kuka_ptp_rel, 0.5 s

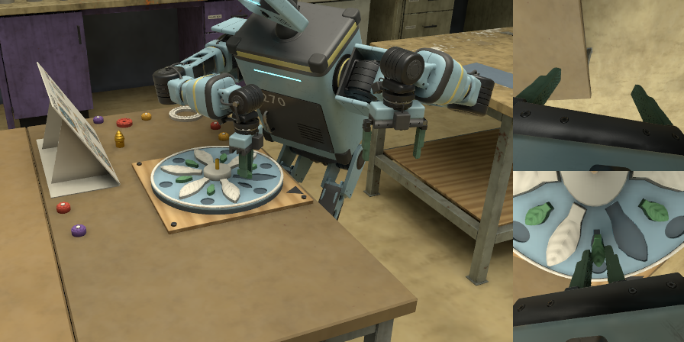R joints 114 -1 -83 88 85 -97 -13, 436 87 76, -1 0 -100, -98 -20 1, 21. L joints 154 78 -100 98 -79 113 -115, 422 496 243, 0 0 -100, -69 72 0, 110. Torso joints 381. Base. Camera 1612 985 835, -72 -53 -46, -60 80 1

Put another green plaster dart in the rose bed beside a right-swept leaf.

R: PTP_REL {A1 -1.37, A2 -0.21, A3 -2.73, A4 -0.90, A5 -1.30, A6 2.82, A7 -0.57}
R: GRIP(15.8)
L: PTP_REL {A1 -0.08, A2 0.04, A3 -0.06, A4 0.07, A5 -0.02, A6 -0.09, A7 0.01}
